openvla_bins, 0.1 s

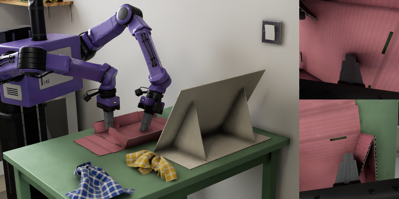R -161 105 1946, 3 96 28, -61 -21 76, 0. L -22 116 1967, -31 95 1, 74 23 64, 0. Base. Camera 685, -3 -96 -28

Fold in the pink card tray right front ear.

128 128 129 128 128 128 0 128 128 128 128 128 128 0 128 128 128
